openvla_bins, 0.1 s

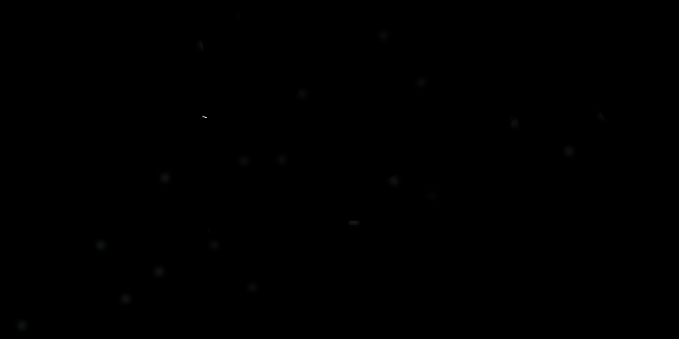R -187 -114 811, -94 5 34, 0 -99 14, 0. L 26 188 836, -8 -30 95, 58 -79 -20, 120. Camera 1985, 0 -14 -99

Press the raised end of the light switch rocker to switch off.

135 129 128 128 128 128 1 128 128 128 128 128 128 255
